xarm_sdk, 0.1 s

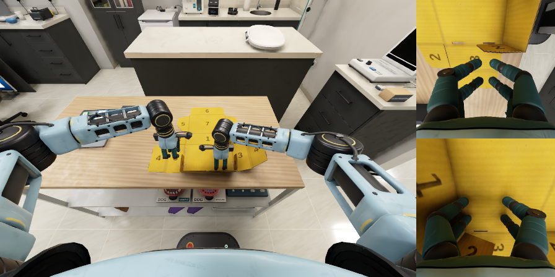R 457 -54 17, 0 0 -100, 100 2 0, 56, tips 18 -36 131, 19 36 131, -19 36 131, -19 -35 131. L 451 150 102, -1 0 -100, -100 -1 1, 12, tips 18 14 129, 19 -14 129, -19 -11 128, -19 13 129. Base. Head 0 52. Camera 123 1 621, 62 0 -79, 0 -100 0
right.set_servo_cartesian([457.1, -53.5, 17.4, -180.0, 0.0, 90.9])
right.set_gripper_position(422)
right.move_thumb(18.3, -36.0, 131.3)
right.move_index(18.6, 35.7, 131.3)
right.move_middle(-18.6, 36.3, 131.3)
right.move_ring(-18.6, -35.5, 131.4)
left.set_servo_cartesian([451.3, 149.5, 102.0, 179.6, -0.3, -89.2])
left.set_gripper_position(89)
left.move_thumb(18.4, 14.0, 129.4)
left.move_index(18.6, -13.9, 129.3)
left.move_middle(-18.6, -11.5, 128.4)
left.move_ring(-18.6, 13.4, 129.3)
base.move(0.0, 0.0, 0.0)
head.move(-0.1, 52.1)

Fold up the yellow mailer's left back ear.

right.set_servo_cartesian([456.8, -54.7, 3.7, -179.9, 0.0, 91.0])
right.set_gripper_position(438)
right.move_thumb(18.2, -34.5, 131.5)
right.move_index(18.6, 39.3, 132.1)
right.move_middle(-18.6, 36.8, 132.0)
right.move_ring(-18.6, -37.7, 132.7)
left.set_servo_cartesian([518.1, 192.0, 72.5, 179.8, 0.0, -89.1])
left.set_gripper_position(136)
left.move_thumb(18.4, 16.3, 130.4)
left.move_index(18.6, -17.3, 131.2)
left.move_middle(-18.6, -16.7, 130.9)
left.move_ring(-18.6, 17.0, 131.0)
base.move(0.1, 0.0, 0.0)
